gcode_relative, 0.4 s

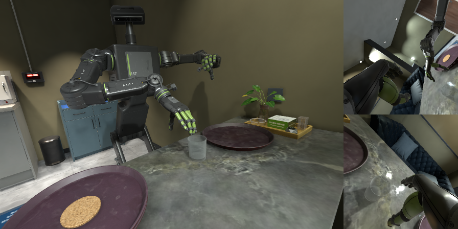R 508 -62 147, 10 -1 -100, 98 20 9, 96, tips 15 -12 123, 21 104 125, 4 106 125, -13 107 122, -27 101 104. L 442 197 354, 54 -53 -65, -9 73 -68, 55, tips 15 -12 125, 21 -81 126, 4 -82 125, -13 -82 122, -28 -85 109. Camera 963 -451 363, -77 59 -25, 62 78 -8

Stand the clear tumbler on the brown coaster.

T1 G91 G1 X12.5 Y63.1 Z-12.2 A-0.3 B5.0 C3.3 S96.0
T2 G91 G1 X0.1 Y0.3 Z-0.1 A0.0 B0.0 C0.0 S54.7
